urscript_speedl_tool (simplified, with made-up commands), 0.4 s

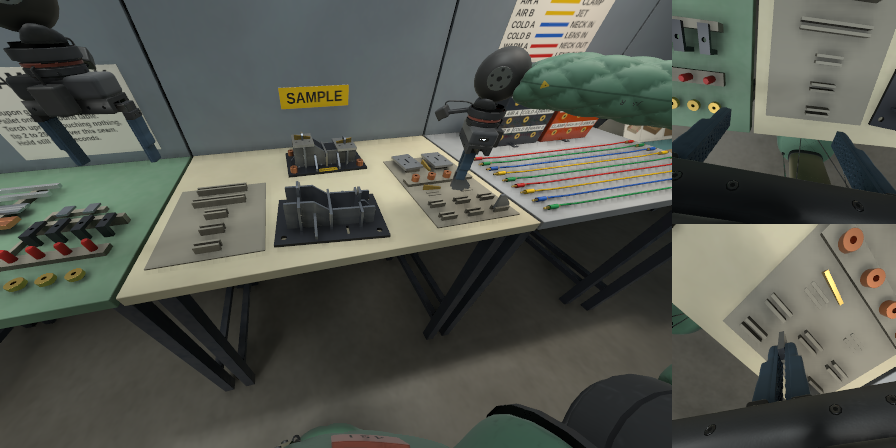R 315 283 505, 0 100 0, 27 0 96, 5. L -387 175 375, 0 100 0, 99 0 11, 110. Camera 388, 0 67 74, 100 0 0

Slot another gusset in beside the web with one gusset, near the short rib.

right: speedl(in_tool([0.185, -0.133, -0.038, -0.01, -0.01, 0.88]), a=5)
right: rq_move(255)
left: speedl(in_tool([-0.001, -0.001, 0.000, 0.00, 0.00, 0.00]), a=5)
left: rq_move(0)
